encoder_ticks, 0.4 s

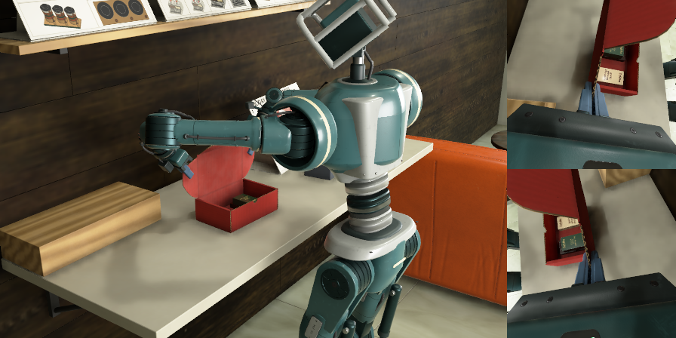R joints 73 44 -77 82 112 -67 -62, 531 -130 169, 0 64 -77, 100 3 2, 2. L joints 96 48 -113 86 136 -51 -74, 523 158 170, 4 -65 -76, -100 -1 -4, 2. Torso joints 477. Base. Camera -819 1331 830, 63 -69 -34, -74 -67 -1
2877,2543,1173,2978,3319,1289,1337,2,3145,2589,762,3021,3592,1464,1211,2,477,0,0,2048

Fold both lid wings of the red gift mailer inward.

2867,2609,1156,3108,3238,1406,1530,0,3192,2637,705,3141,3511,1605,1397,0,477,0,0,2048
